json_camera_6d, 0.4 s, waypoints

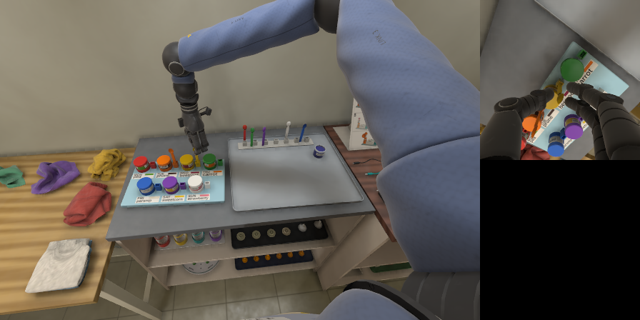R -180 -56 866, -1 70 72, 57 59 -57, 20, tips 0 -22 176, 15 21 178, -15 20 178. Base. Head -15 46. Camera 720, 0 -69 -72
{"arm": {"position": [-0.180, -0.056, 0.866], "rotation": [0.822, -0.400, 0.406, 0.570, 0.593, -0.569], "gripper": 0.020, "thumb": [0.000, -0.022, 0.176], "index": [0.015, 0.021, 0.178], "middle": [-0.015, 0.020, 0.178]}, "base": [0.000, 0.000, 0.000], "head": [-0.265, 0.803]}

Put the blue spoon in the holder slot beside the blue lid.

{"arm": {"position": [-0.126, -0.104, 0.842], "rotation": [0.888, -0.326, 0.325, 0.460, 0.639, -0.616], "gripper": 0.020, "thumb": [0.000, -0.022, 0.176], "index": [0.015, 0.021, 0.178], "middle": [-0.015, 0.020, 0.177]}, "base": [0.000, 0.000, 0.000], "head": [-0.265, 0.803]}
